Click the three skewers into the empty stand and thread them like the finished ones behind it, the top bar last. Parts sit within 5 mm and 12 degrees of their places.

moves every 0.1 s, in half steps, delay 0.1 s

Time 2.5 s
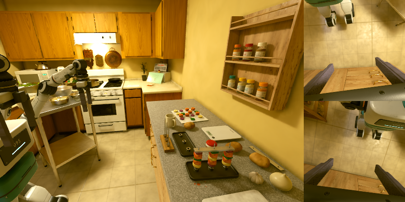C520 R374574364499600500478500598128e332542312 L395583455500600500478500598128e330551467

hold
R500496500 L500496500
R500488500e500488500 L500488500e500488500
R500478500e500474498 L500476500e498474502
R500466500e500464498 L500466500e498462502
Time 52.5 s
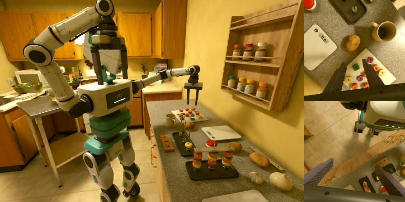C520 R459530396499600500553500585128e393498389 L575599508501600500407501536050e523549563

L461528598500468500500
L465548588502472500500
L469566574502476502500
L478586556500482502500
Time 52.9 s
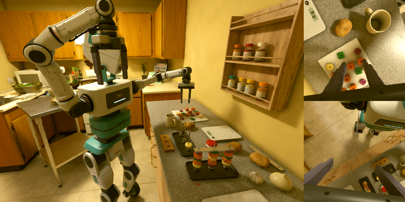C520 R459530396499600500553500585128e393498389 L568606526501600500401501515050e514558576

L486596538500488502500
L492586522502492502500
L496568508
L498538502
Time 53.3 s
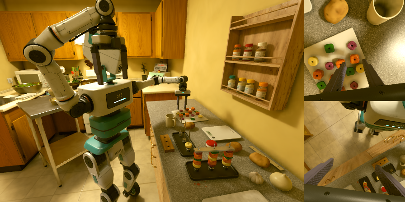C520 R459530396499600500553500585128e393498389 L564627536499600501400499504050e507567583

hold
hold
hold
hold
L502508500498510498500
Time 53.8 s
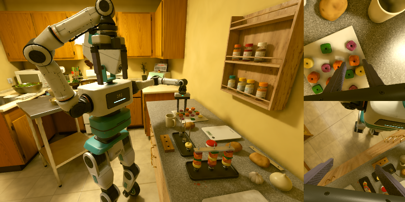C520 R459530396499600500553500585128e393498389 L564630536500600501400499504050e507567584

L502518500498518498500
L502528500500522500500
L502534500500522500500
L500536500500514500500
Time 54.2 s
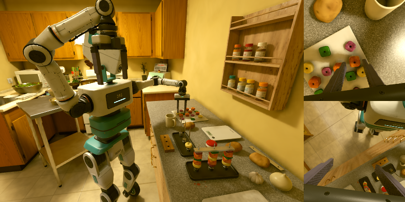C520 R459530396499600500553500585128e393498389 L564634536500600500402500518050e507568584

L498534500500504500497
L500522500
L500510500
L500502500500500500497
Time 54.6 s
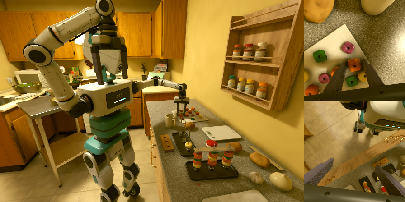C520 R459530396499600500553500585128e393498389 L564640536500600500402500521047e507568584

hold
L500500500500500500497
hold
L500500500500500500497
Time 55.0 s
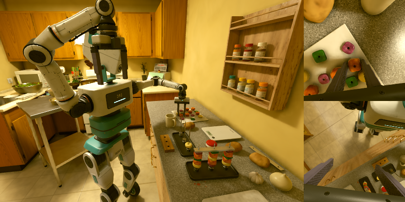C520 R459530396499600500553500585128e393498389 L564641536500600500402500521041e507568584

hold
L500500500500500500497
hold
L500500500500500500497
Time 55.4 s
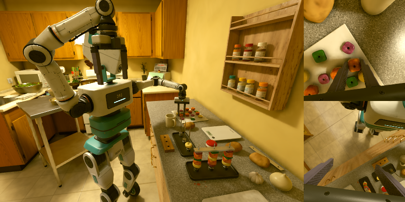C520 R459530396499600500553500585128e393498389 L564641536500600500402500522036e507568584

L500494500
L500470500
L500440498
L500416490500504500500
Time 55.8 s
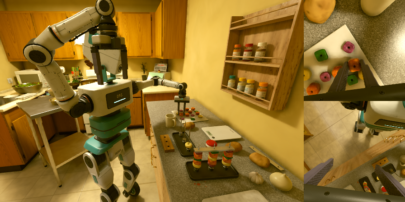C520 R459530396499600500553500585128e393498389 L564634536500600500402500521035e506568584

L498404480500506500500
L496406464500510500500e520470478
L494414448500516500500e528462472
L493426432500520500500e534456462
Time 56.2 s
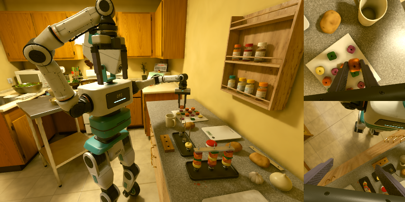C520 R459530396499600500553500585128e393498389 L564616530501600499404501528035e509564582

L491440420500524502500
L491450412500528502500
L491460406500530500500
L491470402500530500500
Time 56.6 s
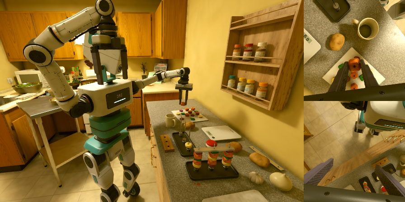C520 R459530396499600500553500585128e393498389 L561602509500600500413500549035e519552568

L491476400500530500500
L489482398498530500500
L489486398498532500500e527466426
L491490398498532500500e523468422
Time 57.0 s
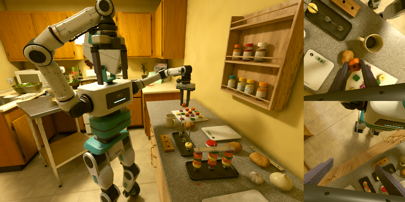C520 R459530396499600500553501585128e393498389 L559597486500600500427500568035e526544552

L491494398498530500500
L489496398500530500500
L489498398500532500500
L489500396498532498500
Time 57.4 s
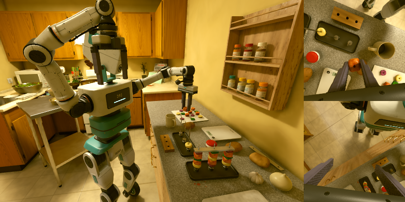C520 R459530396499600500553500585128e393498389 L557596463499600500445499584035e530540532

L491500398498532498500
L491500398498532500500
L489500398498532500500
L489500396500530498500e481500398
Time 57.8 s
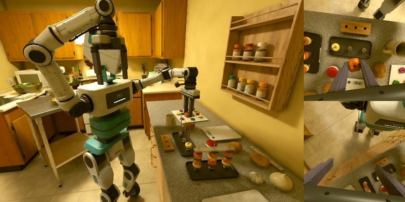C520 R459530396499600500553500585128e393498389 L555596443499600500465500594035e531540516

L491500400500530498500e473500396
L493504416498526500500
L494508440498518500500
L498506468498510498500
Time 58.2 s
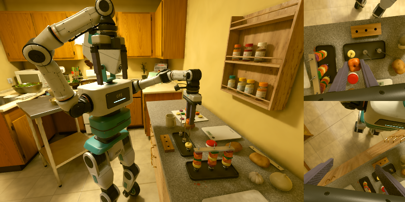C520 R459530396499600500553500585128e393498389 L552597423499600500485500599035e525541494

hold
hold
hold
hold
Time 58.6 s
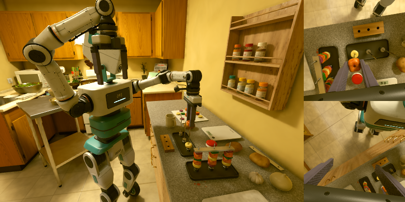C520 R459530396499600500553500585128e393498389 L552597421500600499488501599035e524542490

hold
L502510500
L502524500502500500500
L500532502
L500536500
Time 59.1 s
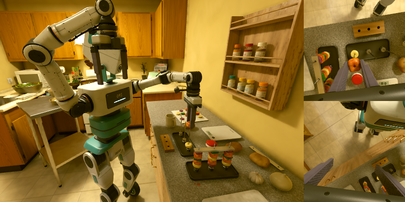C520 R459530396499600500553500585128e393498389 L552601421500600500488500599035e525544490

L502556500
L500578500
L500590500
L500590500
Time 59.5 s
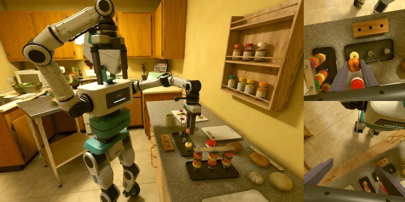C520 R459530396499600500553500585128e393498389 L552615421500600500488500599035e528551491

L500570500
L500544500
L500520500
L500504500500500500497
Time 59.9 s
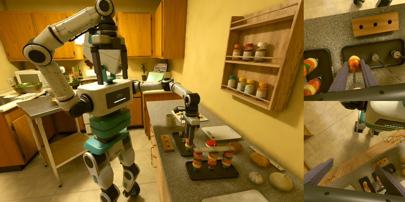C520 R459530396499600500553500585128e393498389 L552629421500600500488500599035e529556492

L500500500
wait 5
L500498500500500500512
hold
L500500500
hold
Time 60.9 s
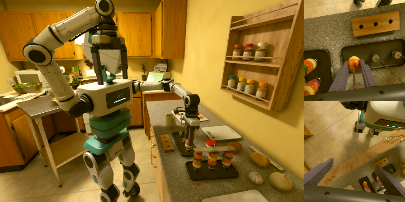C520 R459530396499600500553500585128e393498389 L552629421500600500488500599034e529556492

hold
hold
hold
hold
L500468500
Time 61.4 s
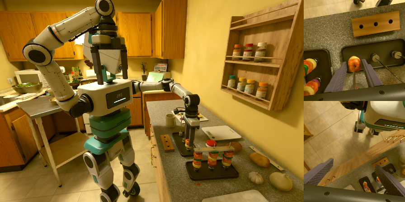C520 R459530396499600500553500585128e393498389 L552629421500600500488500599046e529556492

L500434500
L500408500
L502400504500500500503
L518406516
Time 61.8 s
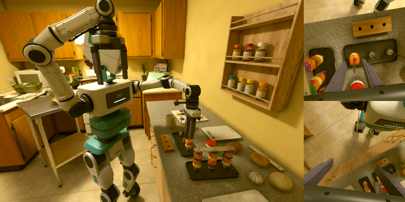C520 R459530396499600500553500585128e393498389 L553610421500600500488500599046e527548491

L536424532
L560456552500502500500
L576482567500504500503
L581498575502504500500
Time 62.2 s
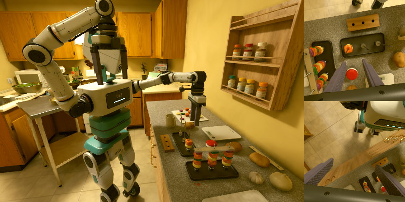C520 R459530396499600500553500585128e393498389 L565599431500600500489500599049e528545496

L577500577502504500500
L573500579500504500500
L569500583500504498500
L561502588
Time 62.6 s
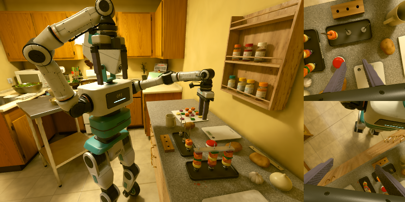C520 R459530396499600500553500585128e393498389 L581599449500600500493500600049e530546503

L555500594502504500500
L547500598502504500500e506498554
L535500600500504500500e507494568
L523498606500504500500
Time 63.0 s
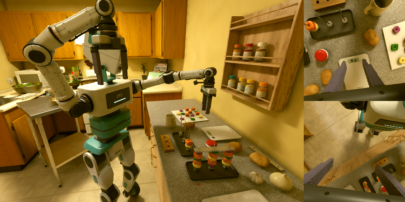C520 R459530396499600500553500585128e393498389 L591599468500600500495500600049e532547511

L511500608500504500500
L499502608500504500500
L489502606500504500500
L483512604502504500500
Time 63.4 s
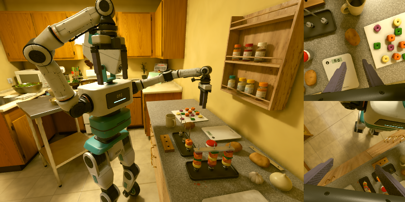C520 R459530396499600500553500585128e393498389 L592600495500600499499501600049e532547538

L483526602
L483548592500502500500
L485568578
L490586558500502502500
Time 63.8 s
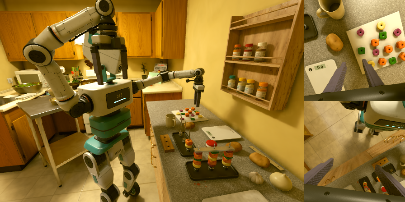C520 R459530396499600500553500585128e393498389 L588610515501600500501500600049e527553557

L494596538
L496586520e494522518
L498568508
L500536502
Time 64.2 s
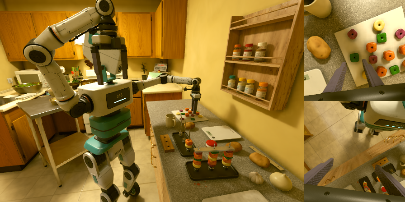C520 R459530396499600500553500585128e393498389 L587628521500600500501500600049e525559562

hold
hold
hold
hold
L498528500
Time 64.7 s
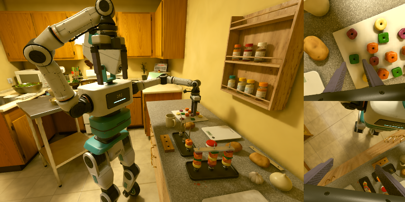C520 R459530396499600500553500585128e393498389 L587630521500600500501500600049e525560562

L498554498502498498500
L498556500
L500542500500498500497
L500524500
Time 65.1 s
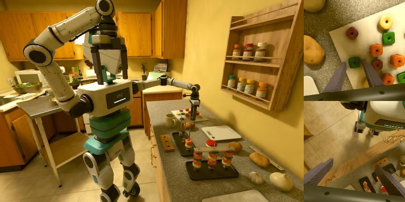C520 R459530396499600500553500585128e393498389 L587640521500600501500499600049e525562562

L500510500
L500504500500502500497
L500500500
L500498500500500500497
